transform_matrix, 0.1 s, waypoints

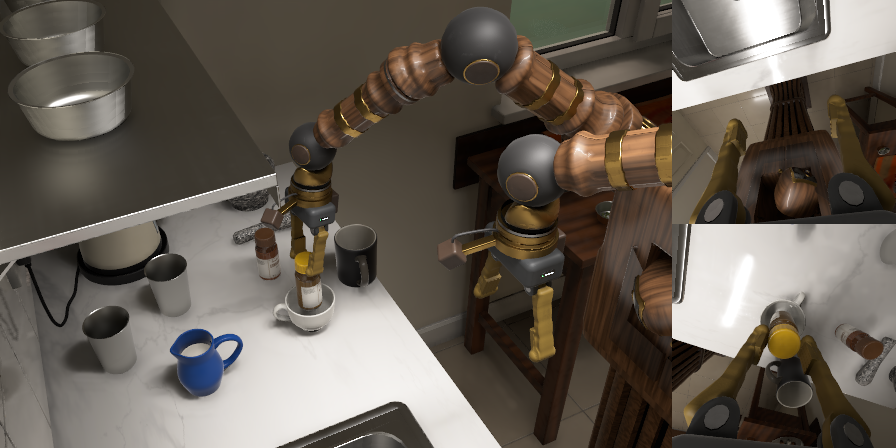R 485 -435 156, 14 2 -99, 15 -99 0, 38. L 360 -55 308, 0 1 -100, 0 -100 -1, 100. Camera 763 413 924, -29 -73 -62, -91 40 -5
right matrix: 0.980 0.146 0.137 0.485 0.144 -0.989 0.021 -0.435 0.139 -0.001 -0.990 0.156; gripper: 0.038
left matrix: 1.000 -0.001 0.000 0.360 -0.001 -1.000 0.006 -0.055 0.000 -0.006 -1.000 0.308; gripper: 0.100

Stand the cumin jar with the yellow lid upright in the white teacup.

right matrix: 0.982 0.136 0.131 0.485 0.135 -0.991 0.017 -0.435 0.132 0.001 -0.991 0.117; gripper: 0.000
left matrix: 1.000 -0.001 0.001 0.360 -0.001 -1.000 0.005 -0.056 0.001 -0.005 -1.000 0.309
